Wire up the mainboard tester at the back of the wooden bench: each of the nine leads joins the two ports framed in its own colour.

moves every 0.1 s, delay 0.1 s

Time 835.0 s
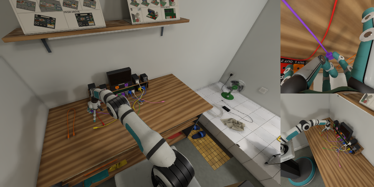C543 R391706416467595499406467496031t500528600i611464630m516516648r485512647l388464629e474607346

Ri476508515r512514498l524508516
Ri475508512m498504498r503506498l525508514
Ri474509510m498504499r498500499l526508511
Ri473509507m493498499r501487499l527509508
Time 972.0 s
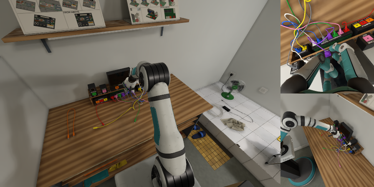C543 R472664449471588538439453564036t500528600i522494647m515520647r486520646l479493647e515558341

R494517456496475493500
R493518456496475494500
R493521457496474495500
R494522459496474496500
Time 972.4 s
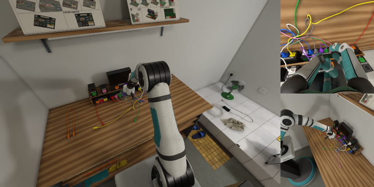C543 R469672430469592522415463538036t500528600i522494647m515520647r486520646l479493647e514555337

R494523460496474497500
R493524461496473499500
R493526463496474500500
R495526468496475500500
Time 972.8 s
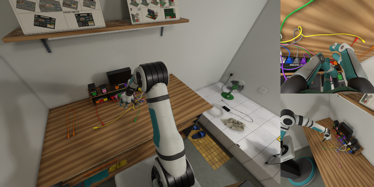C543 R466681415467594507406467508036t500528600i522494647m515520647r486520646l479493647e512556338

R497522479498480501500
R499515489499487501500
R501507496499494501500
R501501499
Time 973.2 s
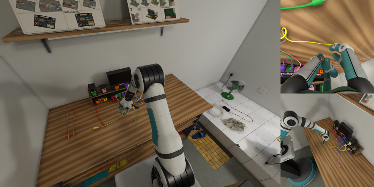C543 R464691405467594493408466481036t500528600i522494647m515520647r486520646l479493647e510560341

hold
R501499499
hold
B500506500
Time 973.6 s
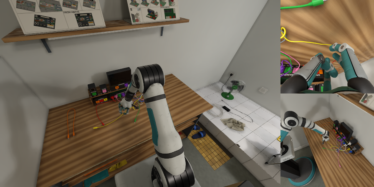C543 R464691405467594492408466481036t500528600i522494647m515520647r486520646l479493647e510560342

B500518500
B499531500
B498542500
B498550499
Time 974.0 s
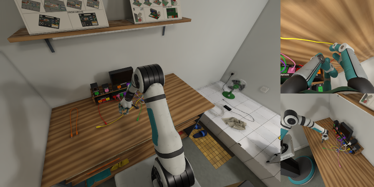C543 R459691400466594492408465481036t500528600i522494647m515520647r486520646l479493647e506560338

B499556499
B499560499
B498562500
B498560500
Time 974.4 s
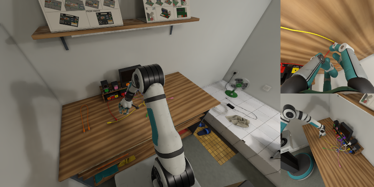C543 R461688398466594493408466481036t500528600i522494647m515520647r486520646l479493647e509557336

B498555500
B499548499
B499540499
B499529500
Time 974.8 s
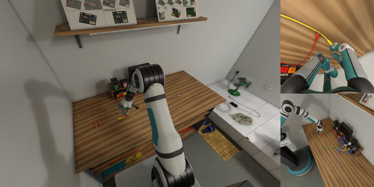C543 R461694402467594493408466481036t500528600i522494647m515520647r486520646l479493647e507563339

B499517500
hold
hold
hold
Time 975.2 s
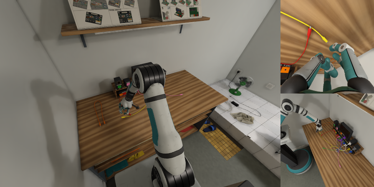C543 R464695399467594492408466481036t500528600i522494647m515520647r486520646l479493647e510564336

hold
hold
hold
hold
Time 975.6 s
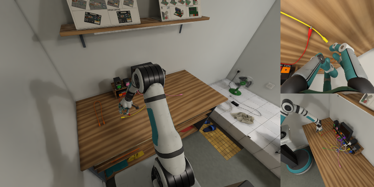C543 R464692400467594493408466481036t500528600i522494647m515520647r486520646l479493647e510561337

hold
hold
R501503499e500505501
R501510499e500512501
R501517499e500518500
